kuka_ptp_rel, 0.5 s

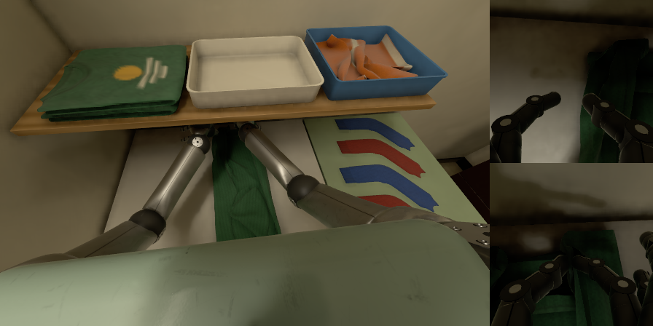R joints 33 -3 -32 65 20 -67 102, 742 -74 801, 57 -9 -82, -2 -99 10, 0, tips 0 -10 146, 23 78 145, 0 8 147, -23 78 145. L joints 25 6 -34 91 27 -85 96, 662 116 845, 50 9 -86, 2 -100 -9, 22, tips 0 21 145, 23 -103 129, 0 -19 147, -23 -102 130. Torso joints 746. Base. Head -6 59. Camera 123 -7 1457, 51 -6 -86, -11 -99 0

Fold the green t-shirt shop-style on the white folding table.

R: PTP_REL {A1 0.28, A2 -0.52, A3 -0.51, A4 -1.48, A5 0.49, A6 1.04, A7 0.44}
L: PTP_REL {A1 -0.27, A2 0.32, A3 -0.09, A4 0.72, A5 0.16, A6 -0.70, A7 -0.07}
L: GRIP(22.2)
